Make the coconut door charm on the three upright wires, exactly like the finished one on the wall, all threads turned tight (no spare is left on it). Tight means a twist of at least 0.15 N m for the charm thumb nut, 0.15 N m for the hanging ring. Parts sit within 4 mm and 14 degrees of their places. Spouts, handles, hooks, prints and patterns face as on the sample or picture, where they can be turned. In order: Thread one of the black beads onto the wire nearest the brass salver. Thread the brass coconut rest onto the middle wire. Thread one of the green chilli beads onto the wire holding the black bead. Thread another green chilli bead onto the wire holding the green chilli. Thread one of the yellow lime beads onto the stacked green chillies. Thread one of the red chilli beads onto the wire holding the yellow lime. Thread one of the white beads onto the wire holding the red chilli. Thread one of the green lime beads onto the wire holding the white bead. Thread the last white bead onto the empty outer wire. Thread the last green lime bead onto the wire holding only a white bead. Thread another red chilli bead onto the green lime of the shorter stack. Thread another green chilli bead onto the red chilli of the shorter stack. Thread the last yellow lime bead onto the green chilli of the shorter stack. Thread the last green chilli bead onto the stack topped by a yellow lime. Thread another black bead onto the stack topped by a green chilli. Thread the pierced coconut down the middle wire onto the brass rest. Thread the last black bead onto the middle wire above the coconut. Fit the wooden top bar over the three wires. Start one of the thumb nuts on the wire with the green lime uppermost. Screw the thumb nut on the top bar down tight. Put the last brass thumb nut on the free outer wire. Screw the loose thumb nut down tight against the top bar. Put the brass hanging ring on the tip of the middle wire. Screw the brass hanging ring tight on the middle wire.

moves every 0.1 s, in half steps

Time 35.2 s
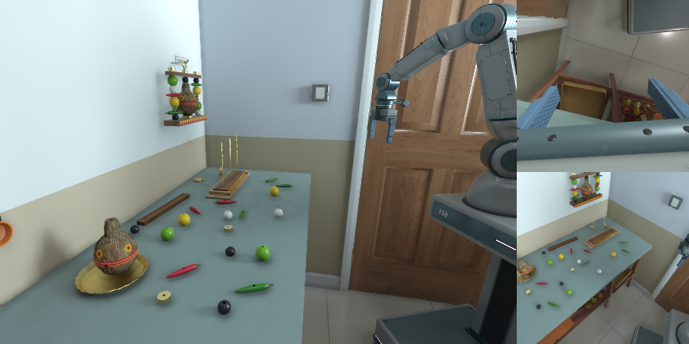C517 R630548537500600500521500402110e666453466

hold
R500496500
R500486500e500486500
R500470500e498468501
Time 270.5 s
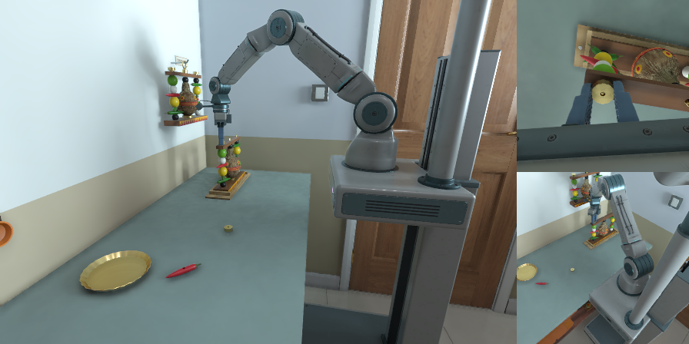C517 R463553535500600500501500600025e524451487

R500500500500612500500
R500500500500570500500
R500500500500526500500
hold
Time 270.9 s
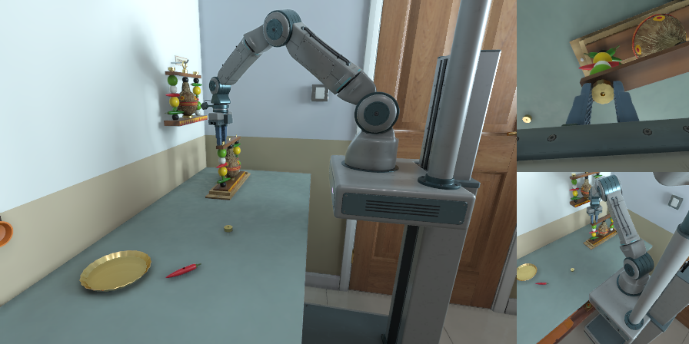C517 R463553535500600500542500591025e521452483

hold
R500500500500500500511
hold
R500500500500492500500
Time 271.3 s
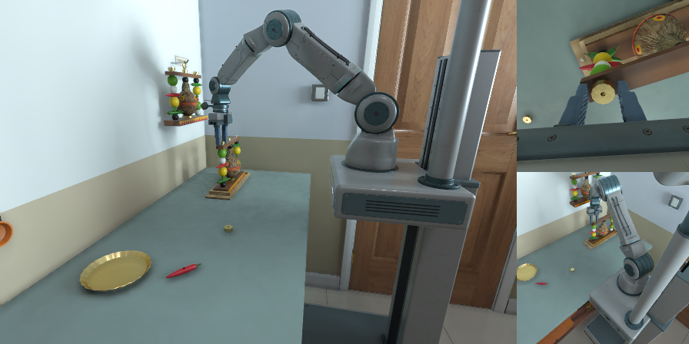C517 R463553535500600500542500591036e521452483

R500500500500450500500
R500498500500404500500
R502498499500384500500
R502500501500380500500
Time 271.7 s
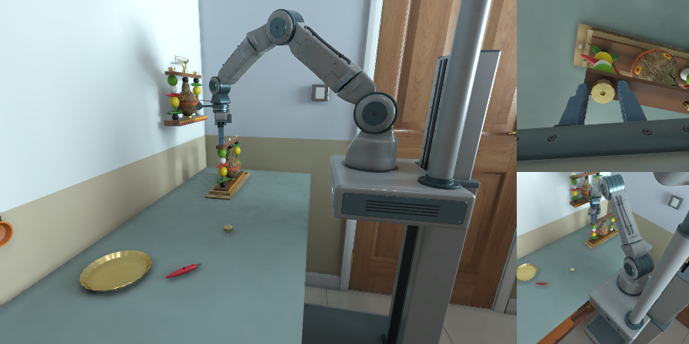C517 R463553535500600500475500597036e523451487

R500502500500378500500e522496537
R498500501500378500500
R500498500500380500500
R500500500500380500500
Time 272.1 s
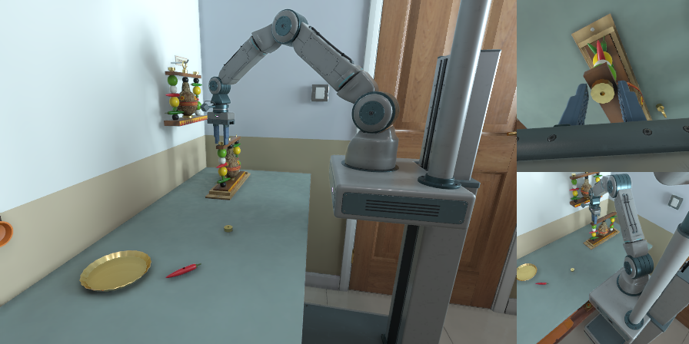C517 R463553535500600500414500551036e528451494

R500500500500380500500
R500500500500380500500
R502500499499378498500
R500500500499378498500e521508535
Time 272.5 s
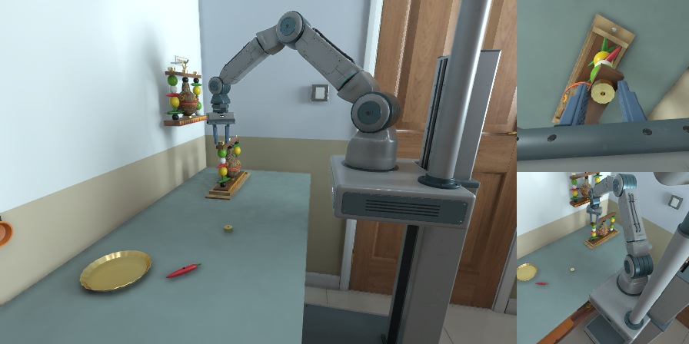C517 R463553535501600500411501454036e531451500

R500500500500380500500
R501500502500388500500
R500500500500428500500
hold
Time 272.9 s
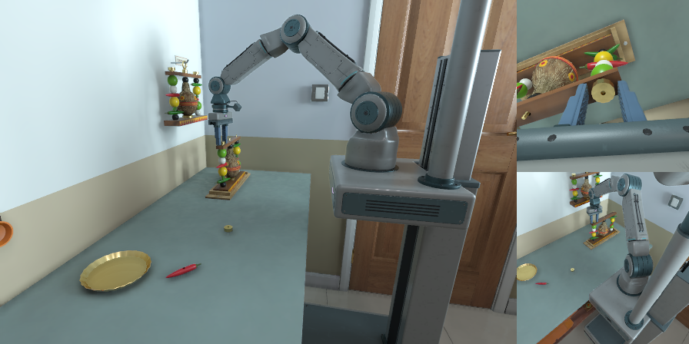C517 R463553535500600500456500410036e535453506

hold
hold
R500500500500500500464
hold
hold
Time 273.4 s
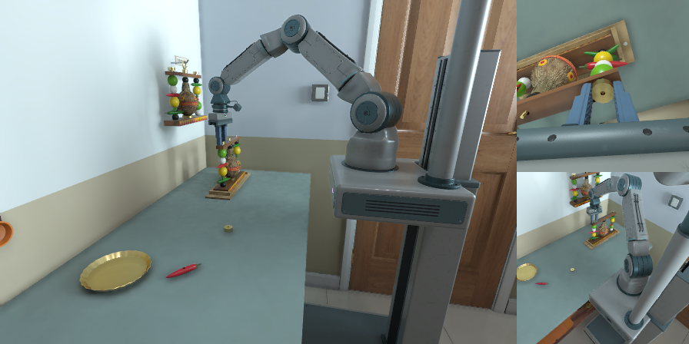C517 R463553535500600500458500409025e535453506

hold
R500500500500526500500
R500500500500572500500
R500500500500604500500
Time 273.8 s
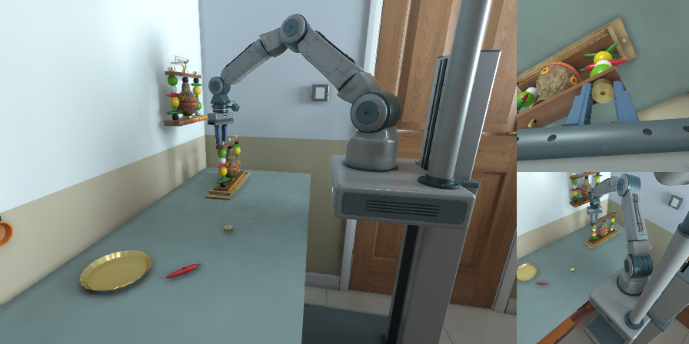C517 R463553535500600500445500416025e534452504

R500500500500614500500
R500500500500614500500e486496475
R499500498500616500500
R499500498500616500500
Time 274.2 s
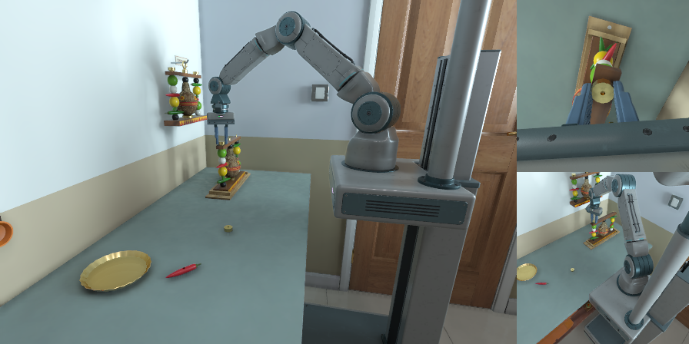C517 R463553535501600500400501495025e530451498

R499500498500616500500
R500500500500592500500
R500500500500548500500
hold
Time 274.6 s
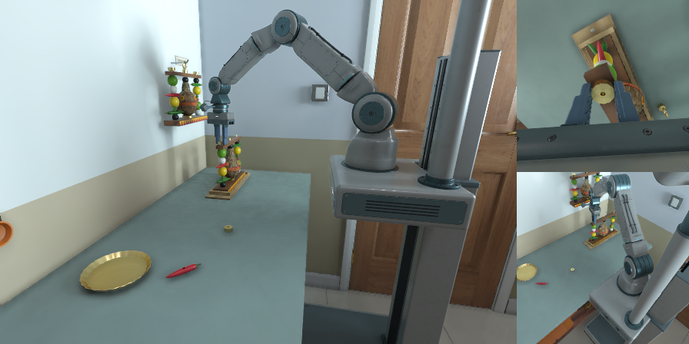C517 R463553535501600499415501553026e527451493

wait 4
R502500501
hold
hold
R502500501500550500500
R502500501500590500500
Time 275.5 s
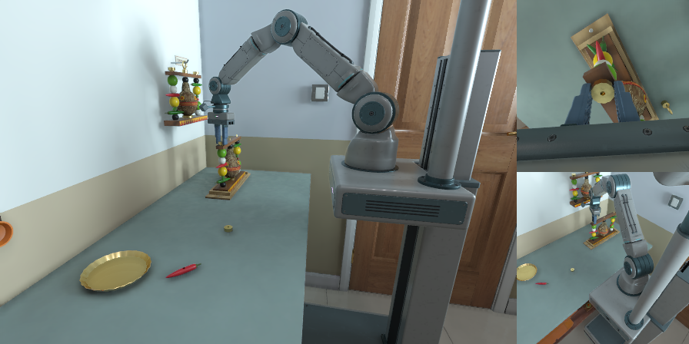C517 R463553535500600499418501557027e527451493

R499500498502570499500
hold
R500500500500504500500
hold
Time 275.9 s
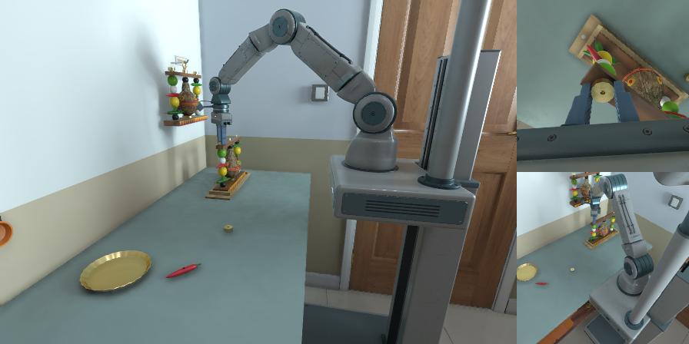C517 R463553535500600500447500585026e525451490

R500500500500508500500e502500506
R500500500500548500500
R500500500500584500500
R498500501500564500500
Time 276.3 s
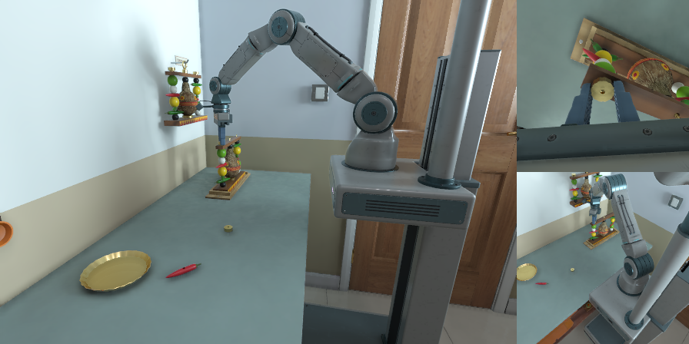C517 R463553535500600500476500597027e524451488

R500500500500528500500
hold
hold
R500500500500530500500
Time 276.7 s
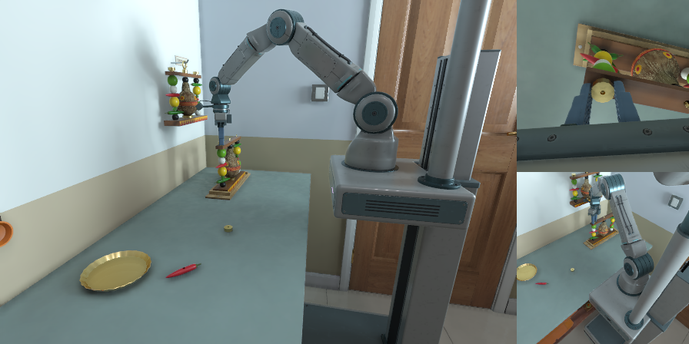C517 R463553535500600500488500599027e523451487

R500500500500554500500
R500500500500542500500
hold
hold
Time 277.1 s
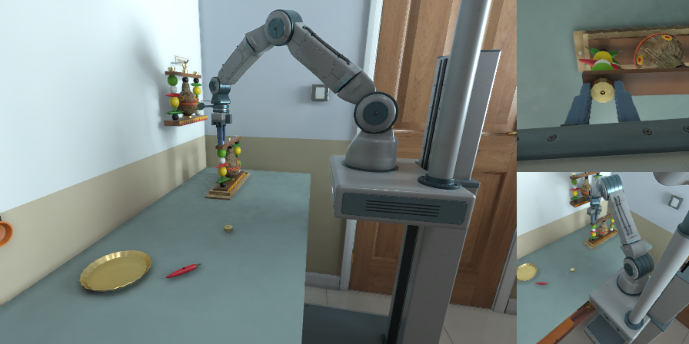C517 R463553535500600499514501599027e522452485

R501500502500500500510
R501500502500500500509
hold
hold
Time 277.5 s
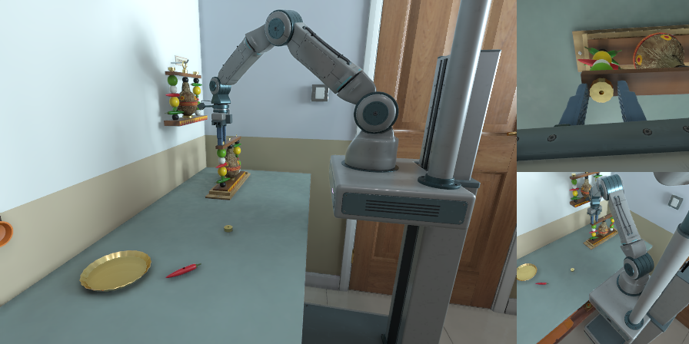C517 R463553535500600499514500599036e522452486

R499500498500492500500
R499500498500456500500
R500500500500418500500
R501498502500398500500
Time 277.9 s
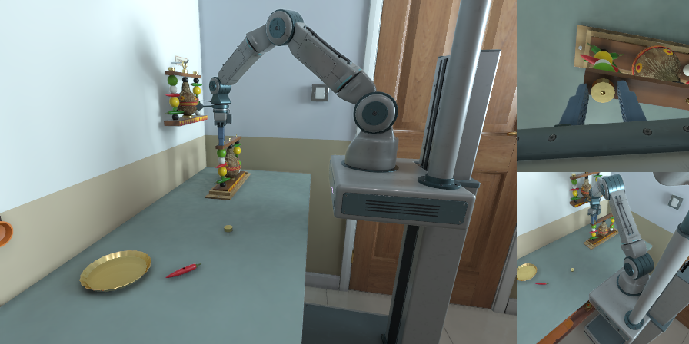C517 R463553535500600499483501599036e523451488

R500498500500394500500
R500500500500394500500e520498532
R500500500500394500500
R501500502500394500500
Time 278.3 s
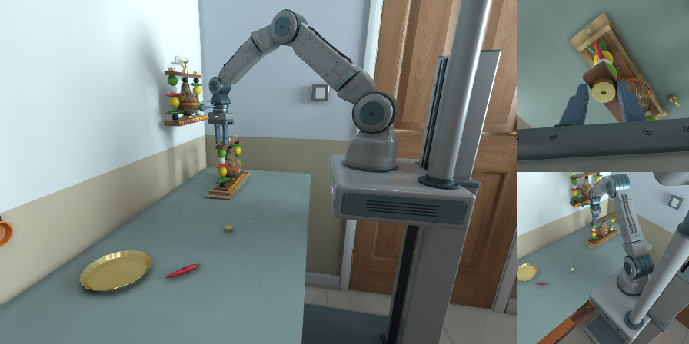C517 R463553535501600500418501558036e527451494

R499500498500402500500
R499500498500438500500
hold
hold
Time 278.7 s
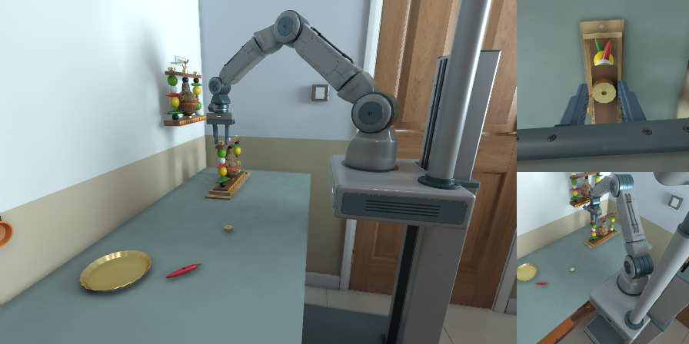C517 R463553535501600500401500514036e529451497

hold
R500500500500500500464
hold
hold
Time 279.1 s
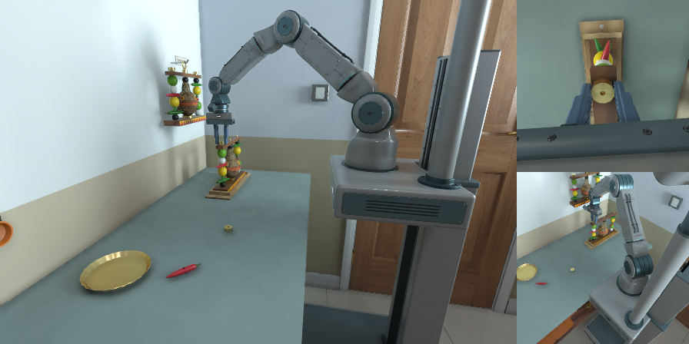C517 R463553535501600500401501514027e529451497

hold
R502500499500526500500
R502500499500572500500
R502500499500580500500
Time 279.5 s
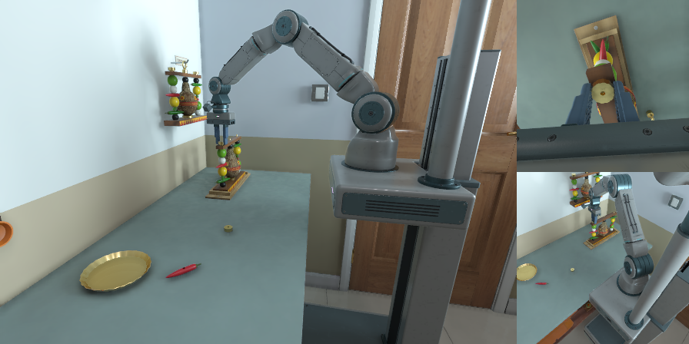C517 R463553535500600500407501537026e528451495

R500500500500544500500
hold
R502500501500504500500
hold
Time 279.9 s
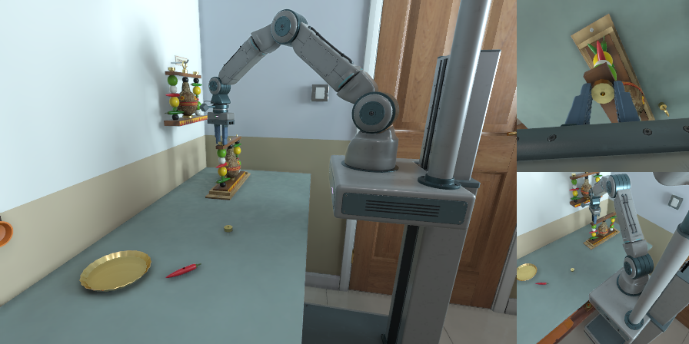C517 R463553535500600500416500554026e527451493

R502500501500510500500
R501500502500526500500
R500500500500528500500
hold
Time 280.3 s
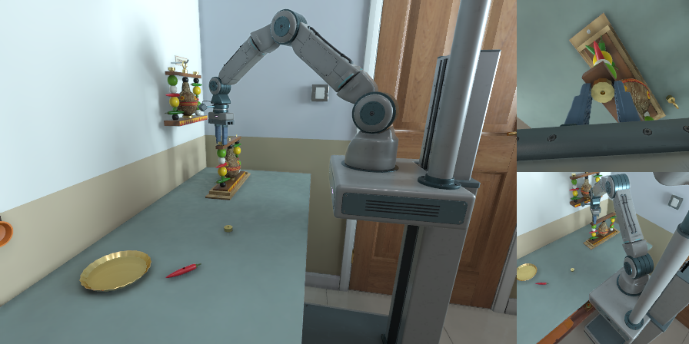C517 R463553535500600500423500564027e527451492

hold
hold
R502500499499534498500e498500499
R502500499499560498500
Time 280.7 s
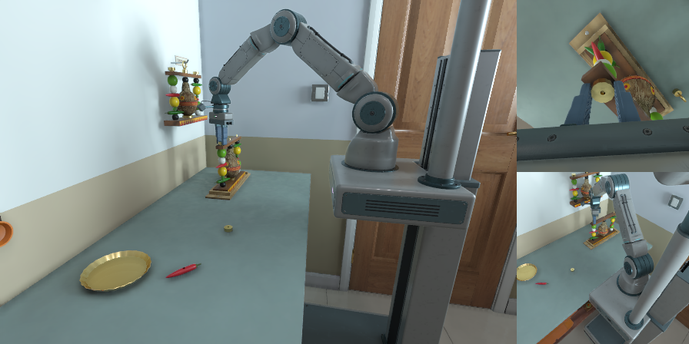C517 R463553535501600500435501576027e526451492

R500500500500544500500
R499500498500516500500
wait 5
R499500498
hold
hold
